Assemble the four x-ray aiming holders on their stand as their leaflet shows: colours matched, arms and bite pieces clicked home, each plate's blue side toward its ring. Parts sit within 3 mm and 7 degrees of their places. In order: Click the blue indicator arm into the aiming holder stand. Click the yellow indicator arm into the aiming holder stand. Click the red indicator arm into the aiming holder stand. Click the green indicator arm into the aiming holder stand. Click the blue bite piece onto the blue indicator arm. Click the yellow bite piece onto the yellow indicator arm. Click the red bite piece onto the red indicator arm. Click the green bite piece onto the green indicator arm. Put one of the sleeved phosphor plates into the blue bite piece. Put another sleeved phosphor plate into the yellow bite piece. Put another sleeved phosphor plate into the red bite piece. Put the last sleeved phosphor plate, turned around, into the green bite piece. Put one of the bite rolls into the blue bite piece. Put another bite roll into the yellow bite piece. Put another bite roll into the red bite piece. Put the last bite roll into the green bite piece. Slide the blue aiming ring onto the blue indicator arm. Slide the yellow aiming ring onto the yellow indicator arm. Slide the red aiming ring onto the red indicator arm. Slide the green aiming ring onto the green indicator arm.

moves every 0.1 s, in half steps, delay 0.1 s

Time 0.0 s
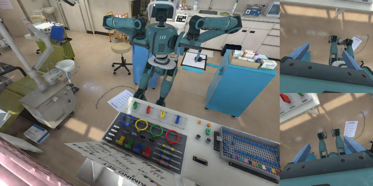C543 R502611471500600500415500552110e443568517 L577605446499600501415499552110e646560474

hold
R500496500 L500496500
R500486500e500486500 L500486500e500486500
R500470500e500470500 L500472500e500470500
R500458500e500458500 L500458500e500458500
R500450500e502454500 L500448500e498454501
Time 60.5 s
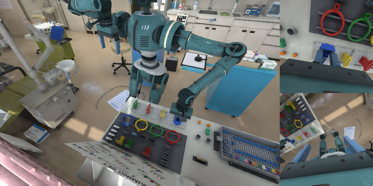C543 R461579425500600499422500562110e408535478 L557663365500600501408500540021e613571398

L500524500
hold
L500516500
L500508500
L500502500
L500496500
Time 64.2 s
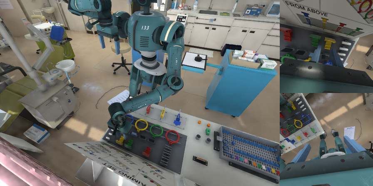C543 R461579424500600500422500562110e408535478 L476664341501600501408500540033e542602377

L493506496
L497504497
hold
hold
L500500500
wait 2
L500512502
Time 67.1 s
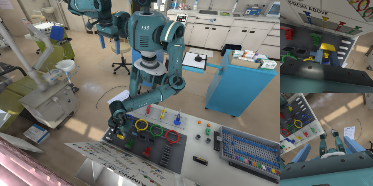C543 R461579424500600500422500562110e408535478 L479659343500600500408500540021e546601376

L566416539
L574426543
L581432547e588468504
L586442551
L590452554
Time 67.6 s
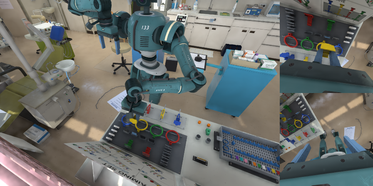C543 R461579424500600500422500562110e408535478 L497638353500600500408500540021e568594375

L591468556
L589484556
L584506550
L576528544
L563552537
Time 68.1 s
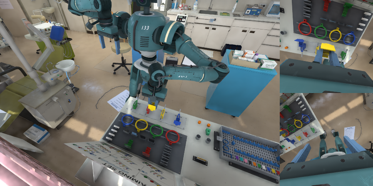C543 R461579425500600500422500562110e408535478 L521631367500600500408500540021e593585383

L552570532
L538584522
L525590515
L513576507
L505556503
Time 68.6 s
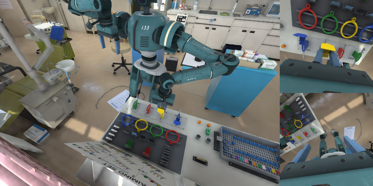C543 R461579425500600500422500562110e408535478 L533650374501600501408500540021e605581391

L501534502
L501520502
L502510500
L500506498
hold
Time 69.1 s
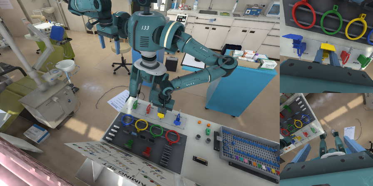C543 R461579424500600500422500562110e408535478 L534659375500600501408500540021e604584391

hold
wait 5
L500504500500498500500
L502506500
L502510500502498500500
L500512500
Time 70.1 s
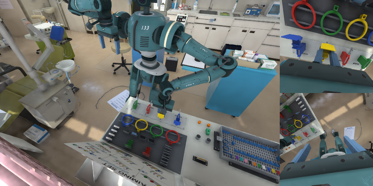C543 R461579424500600500422500562110e408535478 L534660375500600501408500539021e604584391

L500512500
L500512500
L500514502
L500516502
L500518500
